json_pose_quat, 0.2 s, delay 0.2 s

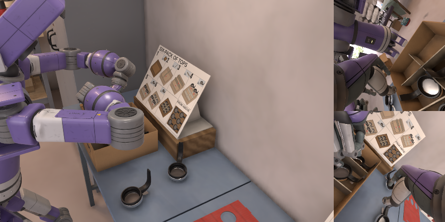R 396 -109 188, 0 -25 -97, 100 1 0, 23, tips 15 21 124, 15 73 125, 6 43 74, -10 40 66. L 393 30 188, 1 -48 -88, 100 1 0, 23, tips 15 -20 124, 15 -73 125, 7 -43 74, -10 -40 66. Base. Camera 111 -954 859, 41 74 -54, 88 -48 0
{"right": {"position": [0.396, -0.109, 0.188], "rotation": [0.088, 0.697, 0.706, -0.088], "gripper": 0.023, "thumb": [0.015, 0.021, 0.124], "index": [0.015, 0.073, 0.125], "middle": [0.006, 0.043, 0.074], "ring": [-0.010, 0.040, 0.066]}, "left": {"position": [0.393, 0.030, 0.188], "rotation": [0.177, 0.680, 0.690, -0.175], "gripper": 0.023, "thumb": [0.015, -0.020, 0.124], "index": [0.015, -0.073, 0.125], "middle": [0.007, -0.043, 0.074], "ring": [-0.010, -0.040, 0.066]}, "base": [0.000, 0.000, 0.000]}

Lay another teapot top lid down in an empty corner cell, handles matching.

{"right": {"position": [0.395, -0.110, 0.188], "rotation": [0.087, 0.697, 0.706, -0.087], "middle": [0.006, 0.044, 0.074]}, "left": {"position": [0.392, 0.029, 0.189], "rotation": [0.177, 0.680, 0.690, -0.174], "index": [0.015, -0.072, 0.125]}, "base": [-0.023, -0.064, 0.000]}
